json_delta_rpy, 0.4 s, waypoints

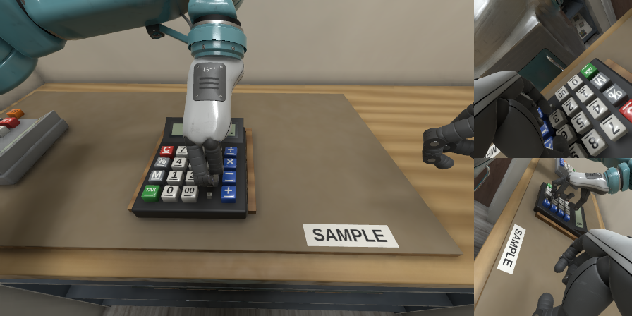R 436 -210 965, 1 0 -100, 17 99 0, 21, tips 17 22 106, 17 72 107, 6 44 74. L 435 89 922, 8 2 -100, 98 18 9, 23, tips 17 -22 107, 16 -76 110, 7 -43 74. Base. Head 11 47. Camera 258 15 1131, 67 13 -73, 19 -98 0

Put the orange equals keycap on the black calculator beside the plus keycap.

{"right": {"position": {"x": -0.1, "y": 0.3, "z": -0.2}, "thumb": {"thumb_x": 0.0, "thumb_y": 0.1, "thumb_z": 0.0}, "index": {"index_x": 0.0, "index_y": -0.1, "index_z": -0.1}, "middle": {"middle_x": 0.0, "middle_y": 0.1, "middle_z": -0.6}}, "left": {"position": {"x": 11.5, "y": 55.7, "z": 18.7}, "rotation": {"roll": -0.3, "pitch": 0.3, "yaw": 28.2}, "grip": 0.22, "thumb": {"thumb_x": 0.0, "thumb_y": 0.8, "thumb_z": 0.1}, "index": {"index_x": 1.0, "index_y": 3.2, "index_z": -2.0}, "middle": {"middle_x": 0.0, "middle_y": -0.3, "middle_z": -0.6}}, "base": {"forward": -0.3, "left": 0.2, "turn_left": 0.0}}
